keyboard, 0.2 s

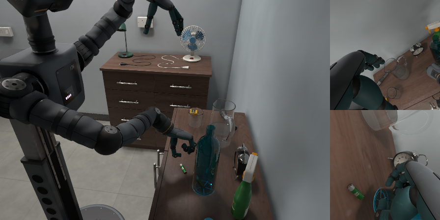R 81 633 676, 18 89 -42, 93 -1 37, 15, tips 17 26 106, 17 68 108, 6 44 74, -10 40 66, -21 39 60. L -9 179 821, 0 100 0, -99 0 15, 96, tips 15 12 123, 21 -106 124, 4 -106 125, -13 -107 122, -28 -104 102. Camera 715, 0 52 85, 100 0 0

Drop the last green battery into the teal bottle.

R> a2 f25 i4 e2 j2
